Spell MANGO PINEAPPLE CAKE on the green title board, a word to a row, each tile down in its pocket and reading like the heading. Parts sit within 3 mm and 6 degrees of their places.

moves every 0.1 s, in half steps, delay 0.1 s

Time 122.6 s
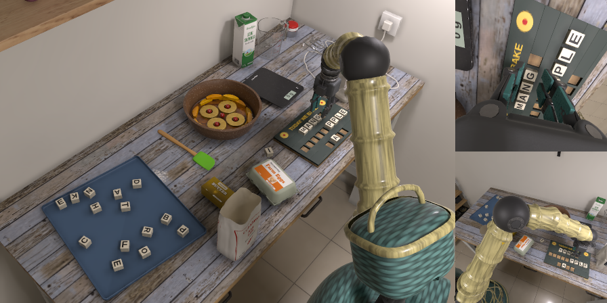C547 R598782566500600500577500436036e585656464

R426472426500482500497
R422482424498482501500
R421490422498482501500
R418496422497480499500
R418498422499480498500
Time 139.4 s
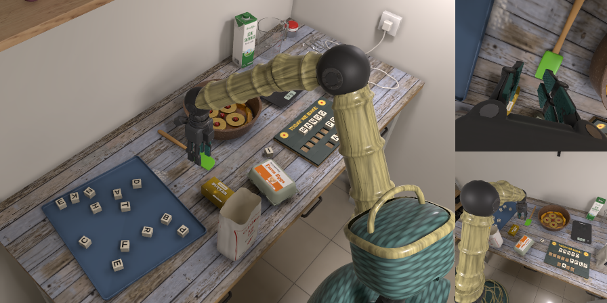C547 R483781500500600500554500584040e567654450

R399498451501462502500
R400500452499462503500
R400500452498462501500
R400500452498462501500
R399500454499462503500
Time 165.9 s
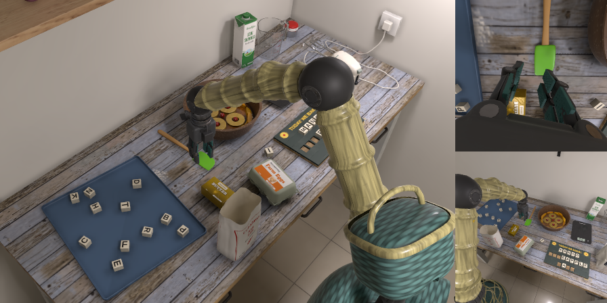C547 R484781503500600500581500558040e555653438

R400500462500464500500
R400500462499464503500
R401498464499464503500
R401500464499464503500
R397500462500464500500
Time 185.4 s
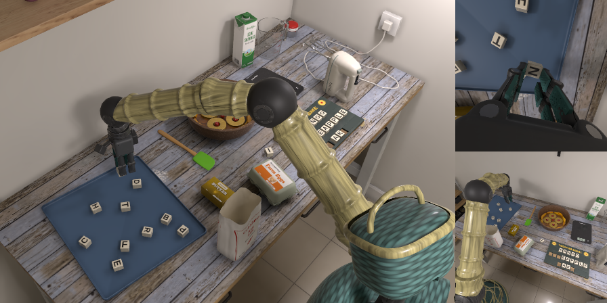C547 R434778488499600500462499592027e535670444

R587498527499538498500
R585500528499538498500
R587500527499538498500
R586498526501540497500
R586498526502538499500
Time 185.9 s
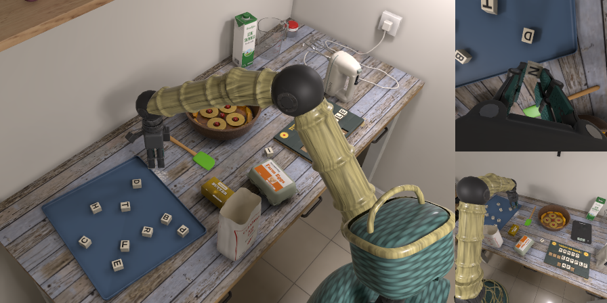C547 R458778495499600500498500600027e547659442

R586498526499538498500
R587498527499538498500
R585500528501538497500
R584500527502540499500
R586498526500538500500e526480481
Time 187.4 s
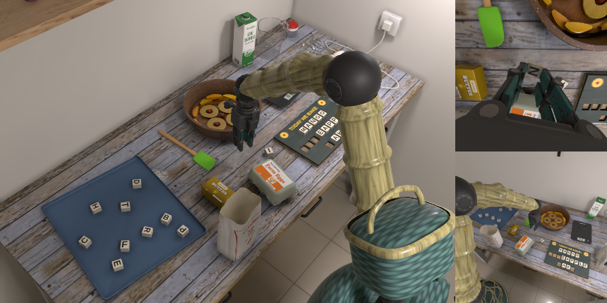C547 R529778518499600500589501547027e572645434

R586498526499538498500
R584500527501538497500
R585500528501538497500
R587500527501540497500
R586498526500538500500
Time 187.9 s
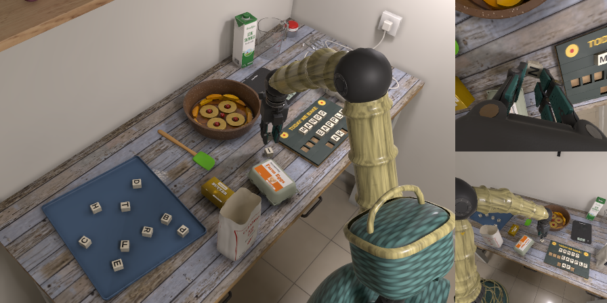C547 R553778525500600500599500511027e576644435

R584498527500538500500
R587500527501538497500
R587500527501538497500
R584500527502540499500
R586506526500540500500
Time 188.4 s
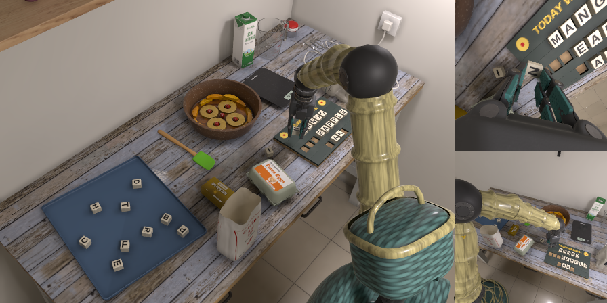C547 R577778533499600500597501474027e579644439

R581514526499538498500
R561524520499538498500
R536530512501538497500
R517524504502538499500
R504516500502536499500e459516510
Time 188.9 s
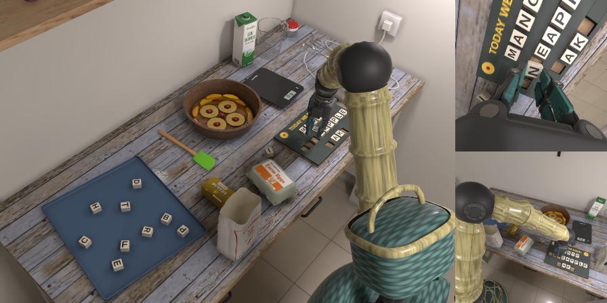C547 R591785537500600500581500442027e577648447

R502510499502522499500
R497506499500508500500
hold
hold
hold
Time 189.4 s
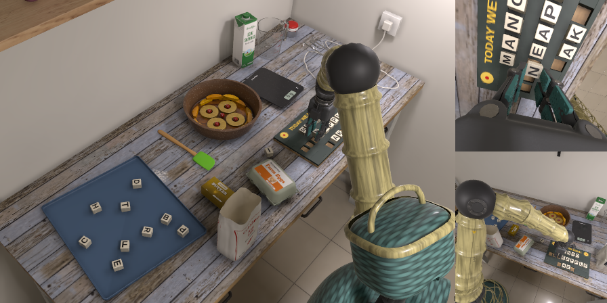C547 R591786537500600500575500433027e573650448

hold
hold
R499512498
R499524498
R499526498
R499522498
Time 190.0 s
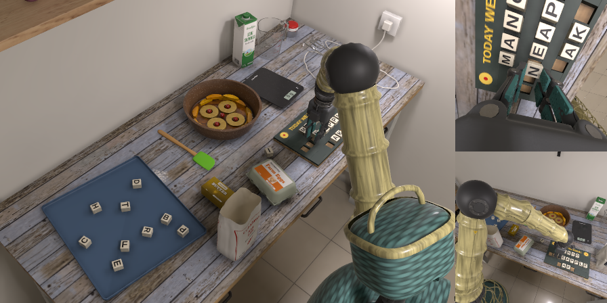C547 R591789537500600500575500434027e573651450

R499516498
R500512500
R500506500
R499504498
hold
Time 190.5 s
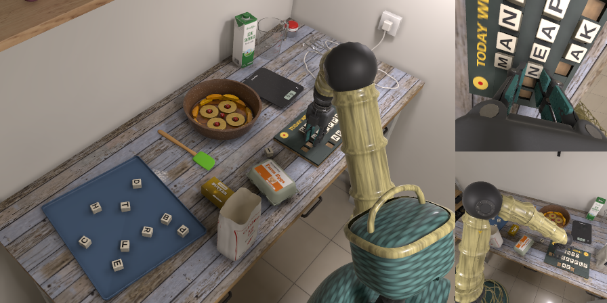C547 R591793537500600500575500434027e573652452

hold
R500502500498500501510
R500502500500500500509
hold
hold
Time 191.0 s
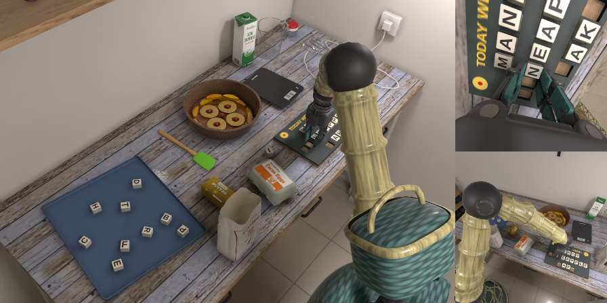C547 R591793537500600500575500434036e573652452

R498486497498500501504
R495464496
R480454491500504500500
R454460484502512499500
R434474478500520500500
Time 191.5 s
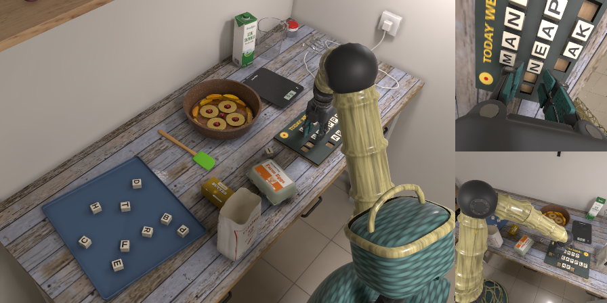C547 R588786536500600500573500432040e569650445

R427488478500526500500
R425496477500530500500
R425498477498532501500
R425498477498532501500
R425500477500532500500
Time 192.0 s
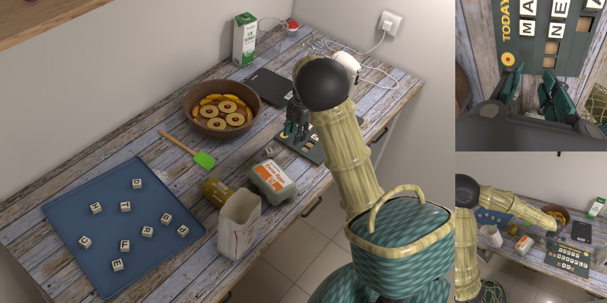C547 R568784530500600500552500415040e550654434

R431506478500530500500
R446514483498524501500
R467518490499518503500
R488518496501510502500
R496512498500504500500
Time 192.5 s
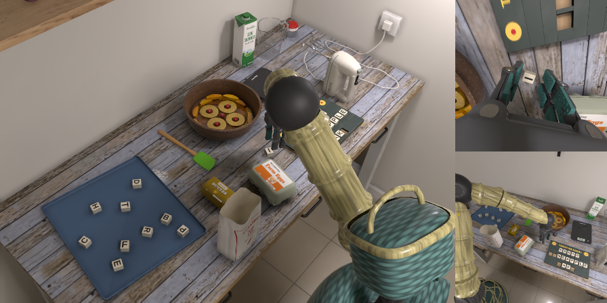C547 R553787526500600500532500405040e539659429

R499506498500502500500
hold
hold
R502500499
hold
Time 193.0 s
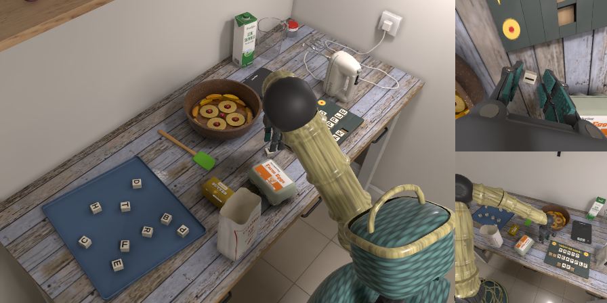C547 R553788526500600500530500405040e539659430

hold
R478506492e482510490
R459516484500502500500
R461524484
R480526491
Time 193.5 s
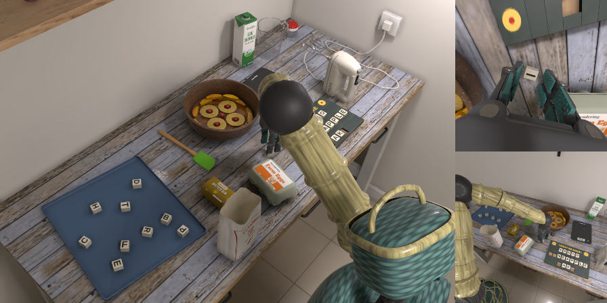C547 R548791524500600500530500404040e534662428

R493522497
R497516499
R499510498
R499504498
R500500500
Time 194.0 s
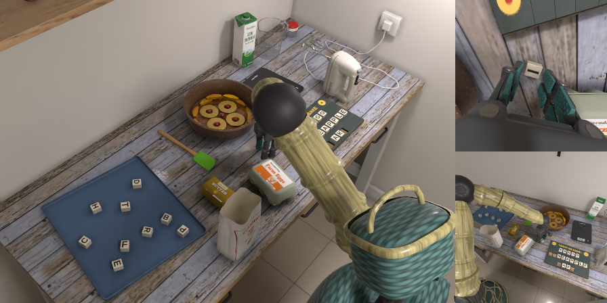C547 R546796523500600500529500404040e534663429

R500500500500500500460
hold
hold
hold
hold
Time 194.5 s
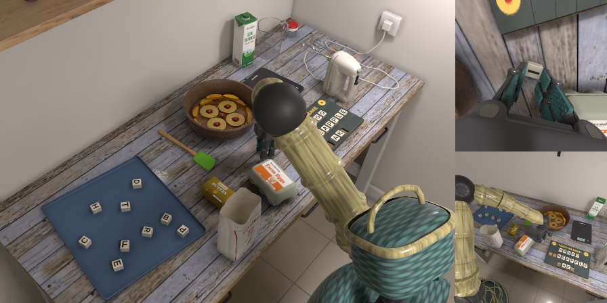C547 R546796523500600500529500404027e534663430

hold
R500476500
R504452500
R525440503500494500500
R550446508500486500500
R569462515500476500500
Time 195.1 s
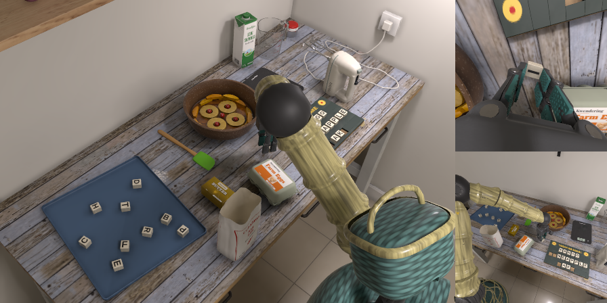C547 R550786524500600500533500405027e539658426

R580478517500470500500
R585490517500468500500
R585496517499466498500
R586498518499466498500
R583502518502468499500e567484533
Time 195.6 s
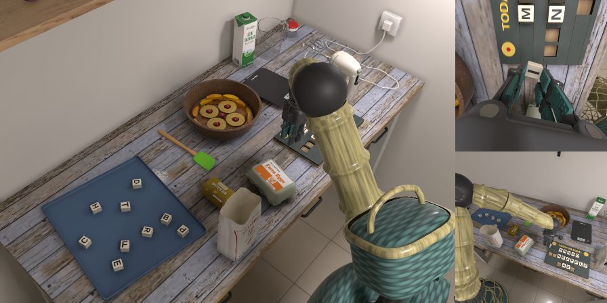C547 R572782528500600499559500419027e560650436

R568508513502474499500
R548514507502478499500
R524518504501484497500
R507516500500492500500
R499508498
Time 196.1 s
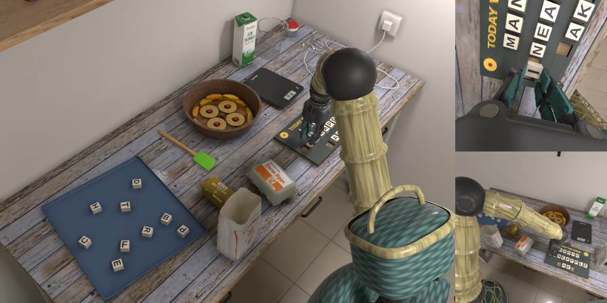C547 R586785531500600500574500433027e570648442

R499504498
hold
hold
hold
R499498498
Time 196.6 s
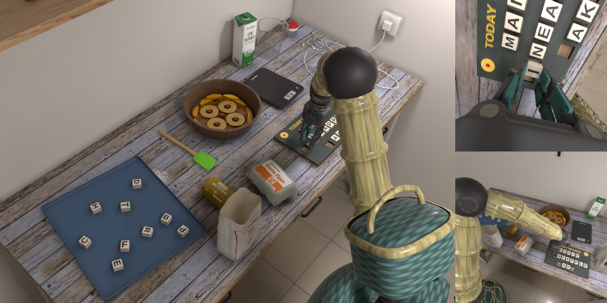C547 R586786531499600500574500433027e571648442

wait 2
R500512500500498500500
R500522500
R501526502
R500520500
R499514498
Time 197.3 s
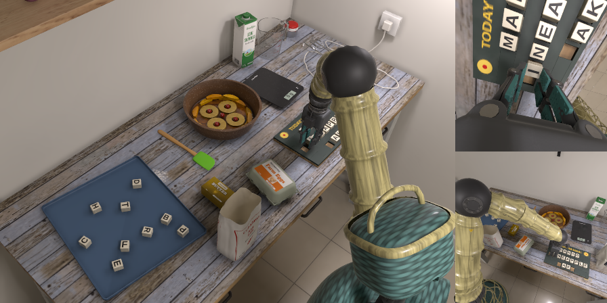C547 R586791531499600500575500434027e571650446

R502512499
R502510499
R500506500
hold
hold
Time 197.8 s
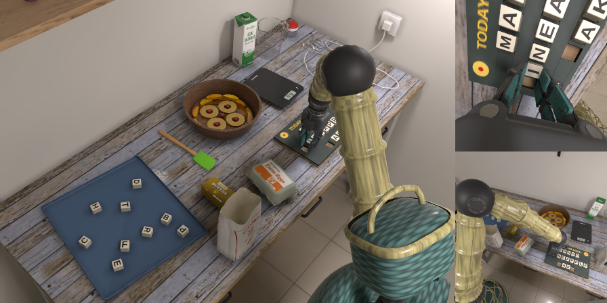C547 R586793531500600500575500434027e571651447

R500504500500500500510
R500504500500500500509
hold
hold
R499484498500500500504
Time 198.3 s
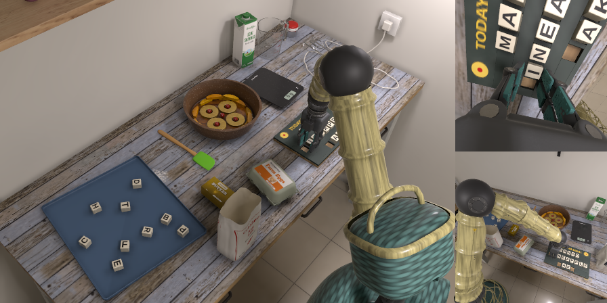C547 R586794531500600500575500434036e570651447

R498462497
R485446491500496500500
R462438477500490500500
R437444465500482500500
R421460456500474500500
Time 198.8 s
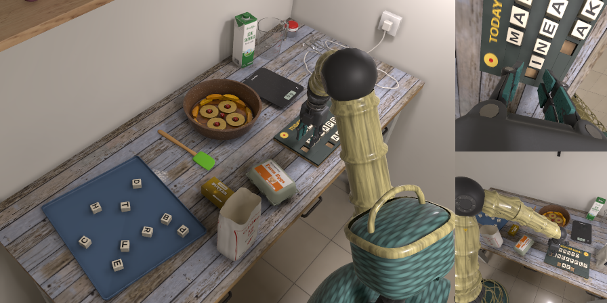C547 R580782528500600500578500438040e568646434

R415476450500468500500
R414484448500468500500
R412490445498468501500
R412496445498468501500
R414498444498468501500
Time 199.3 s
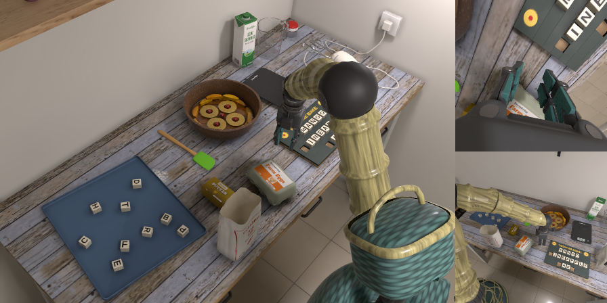C547 R557776514501600500593500463040e564643419

R414500441498468501500
R414500441499468503500e486496459
R416500440499468503500e487498461
R417500437498468501500e493498464
R417500437498468501500
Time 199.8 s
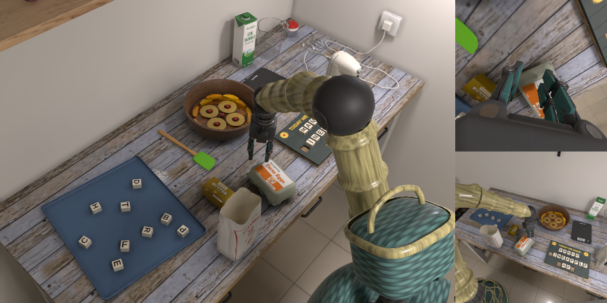C547 R533776498500600500600500493040e560643408

R418500436499468503500
R420500435501468502500
R422500434500468500500
R421498432498468501500
R422500431498468501500
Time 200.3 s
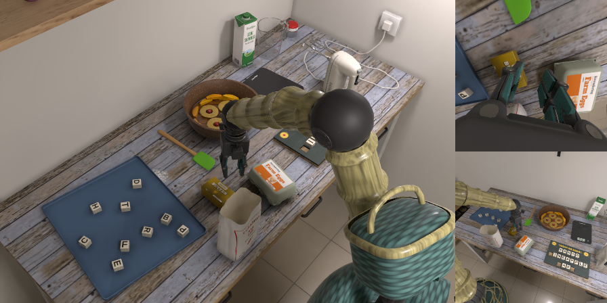C547 R511776481501600501597499523040e557643398

R426500429498468501500
R428498422499468503500
R434500419499468503500e510494486
R443502415498468501500e517492501
R448506412497466502500e523490514
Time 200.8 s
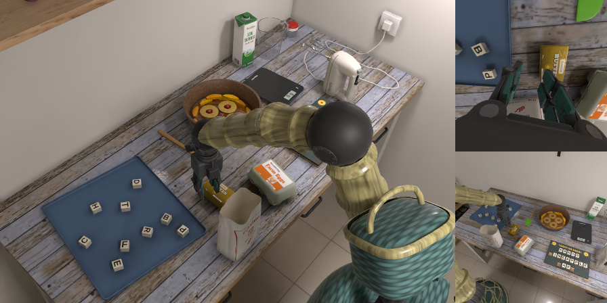C547 R492776460501600501586499551040e557643392

R455512412498468501500e520492520
R462520415498468501500e508496512
R472528430498470501500
R483536456498476501500
R493534478498482501500
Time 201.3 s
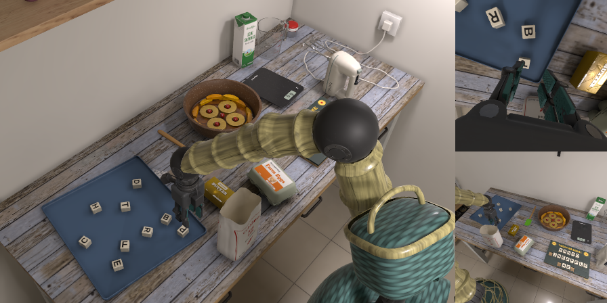C547 R482782439501600501567499574040e557643394

R498526494498490501500
R499516498498494501500
R499508498
hold
hold
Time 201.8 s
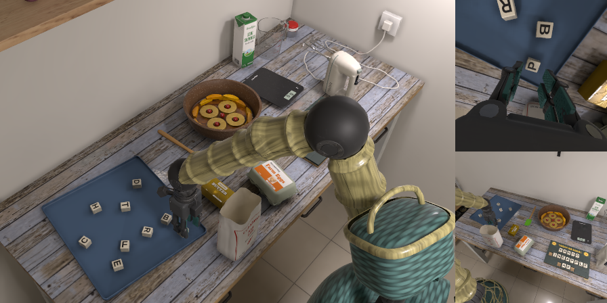C547 R481787437500600500562500579040e555644397

hold
Re506498513
Re516494540
Re521494558
R501500502e522496564
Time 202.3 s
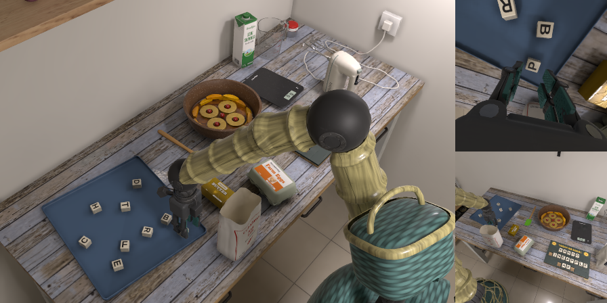C547 R481787437500600500562500579040e558643404

Re523498566
Re523502566
Re522504564
Re523506566
Re522508567
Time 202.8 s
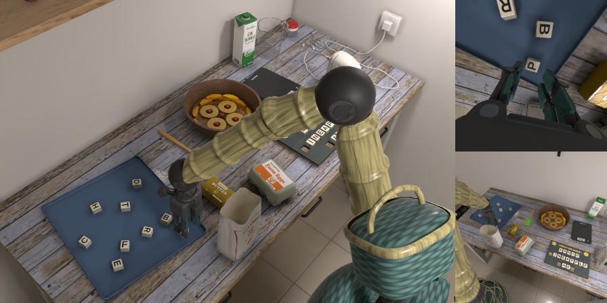C547 R481787437500600500562500579040e564644422

R502500499e520510568
Re520514568
Re520518568
Re518520569
Re518524572
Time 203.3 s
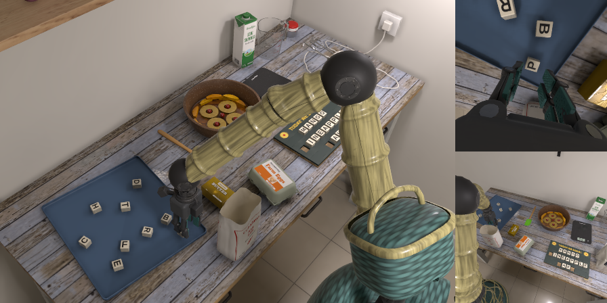C547 R481787437500600500562500579040e569648440

Re518528572
Re518532572
Re516534573
R500500500503500498500e508534564
R498506497511500491500e480520520
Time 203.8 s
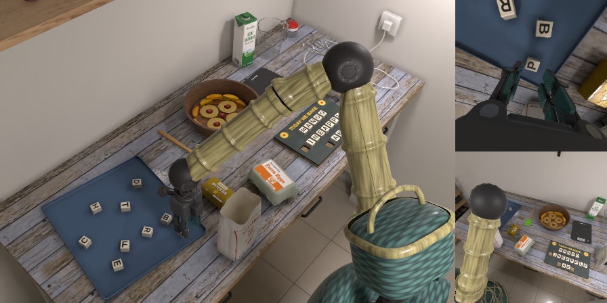C547 R481787438500600501562499579040e574656459

R496514493519500485500
R495518492519500485500e444492450
R496518493514500489500
R500520500
R501520502502500499500
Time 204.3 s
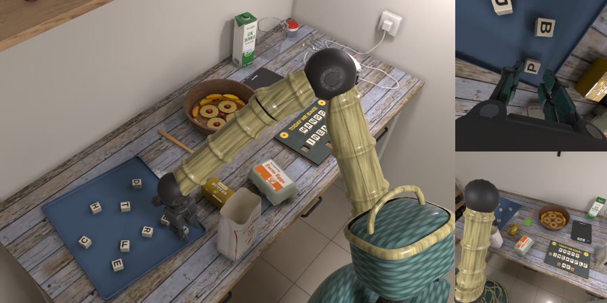C547 R480792437511598514561483577040e562656451

R499516498
R499514498
R500510500
R500506500
R501506502502500499460
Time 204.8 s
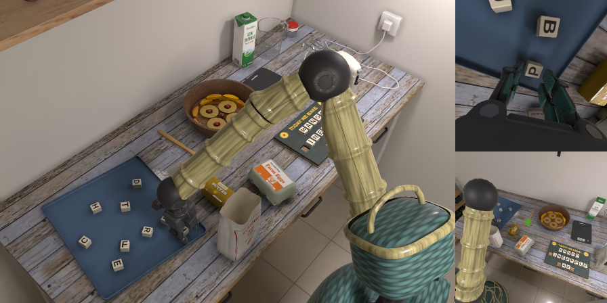C547 R480795436511598514561483578040e560657451

hold
hold
R503506501
R503506501500500500500
hold
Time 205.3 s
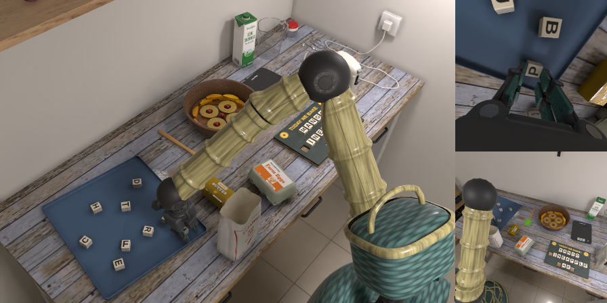C547 R480795436511598514561482577027e560656450

hold
R501482502
R501456502e530490507
R504428507500506500500e548482507
R506416517500514500500e556478502
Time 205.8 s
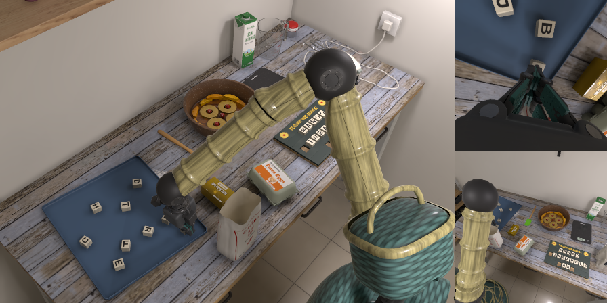C547 R481786437511598514562482576000e566654450

R509436525500516500500
R505476516
R499498506
hold
R502500499
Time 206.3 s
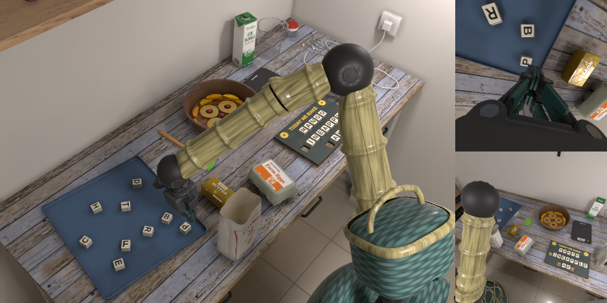C547 R481778441512598513567482572000e572652451

hold
R500498500500494500540
R497496499498482501500
R499494498498472501500
R500494500498466501500
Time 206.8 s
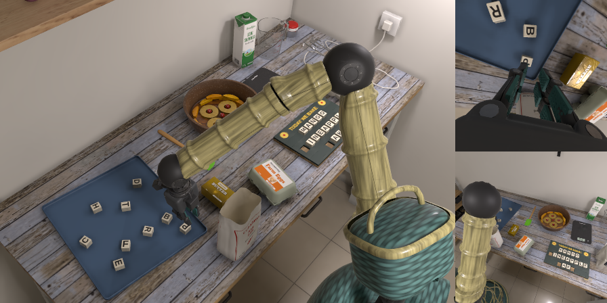C547 R482777441510599514558483579040e573653453

R500494500498462501500e517512530
R500494500498462501500
R500494500498462501500
R499492498498462501500e518514531
R499492498498462501500e517516534
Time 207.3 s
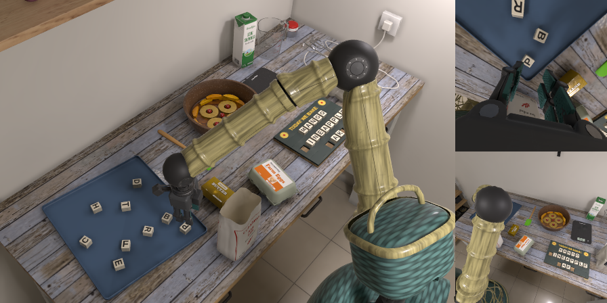C547 R481775441504599515526485595040e578656461

R500494500498464501500e519516533
R500494500498464501500
R500492500497462499500
R502494499497462499500
R502496499497462499500
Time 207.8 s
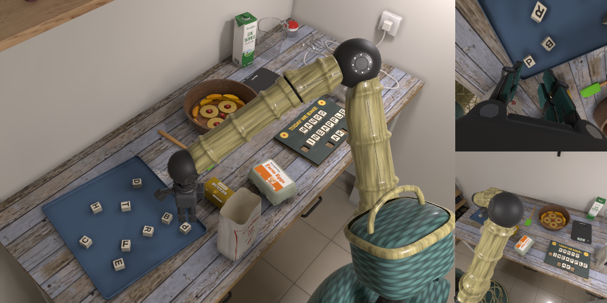C547 R481774441499599513491487599040e583660469

R501496497497464499500e513522532
R501498497498464501500
R503502498498462501500
R504504500499462498500
R502506499499462498500e505526533
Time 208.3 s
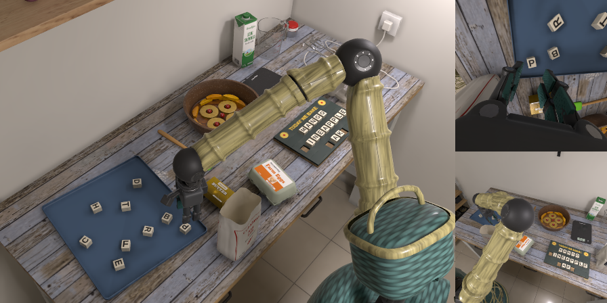C547 R482774440495599510457488589040e586666477

R499506498497464499500
R500506500497464499500
R502506499499462498500
R501506497499462498500e503528527
R501508497499462498500
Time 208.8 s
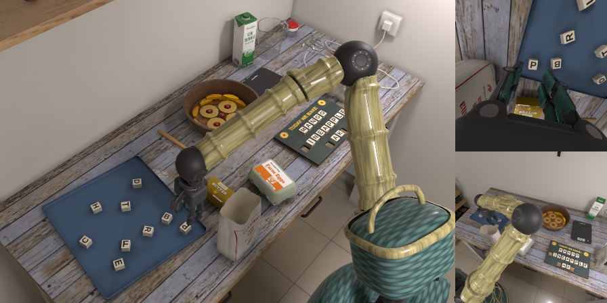C547 R482775440493600507428490569040e587673485

R500506500499462498500
R502506499499464498500
R501506497499464498500
R500506500499462498500e500528526
R500506500499462498500
